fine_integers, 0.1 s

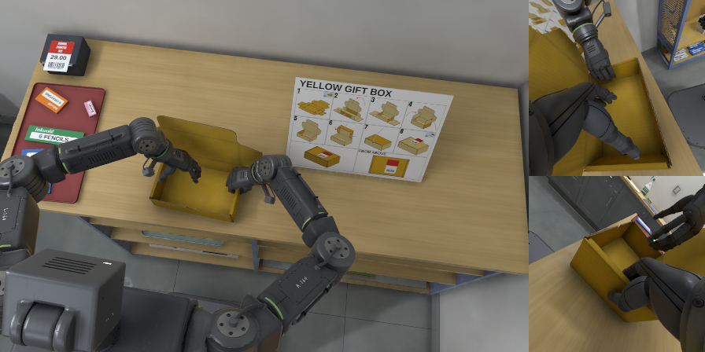R 490 -124 40, 0 1 -100, -11 99 1, 3, tips 16 35 102, 17 51 105, 3 50 105, -10 50 101, -23 52 92. L 465 41 121, -29 19 -94, -29 92 27, 81, tips 12 11 103, 18 -88 105, 3 -90 105, -11 -90 102, -24 -88 86. Base. Camera 76 -266 1303, 35 6 -93, 18 -98 0
48968,-12440,4012,-1696,31361,140,255,1577,3542,10160,1665,5125,10496,276,4989,10455,-995,5004,10076,-2311,5159,9155,46541,4085,12149,4816,-28254,-3418,8060,1242,1060,10320,1778,-8823,10454,343,-8970,10537,-1055,-9010,10192,-2359,-8806,8563,0,0,0

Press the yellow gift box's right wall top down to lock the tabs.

49018,-12438,3900,-1685,31367,90,0,1716,6517,8250,1629,2719,9388,391,3982,10035,-990,4819,10089,-2312,5035,9155,44372,-265,12837,7190,-26915,-4497,8060,1243,1018,10307,1776,-8939,10447,349,-8989,10534,-1050,-9022,10187,-2383,-8738,8651,12,4,0
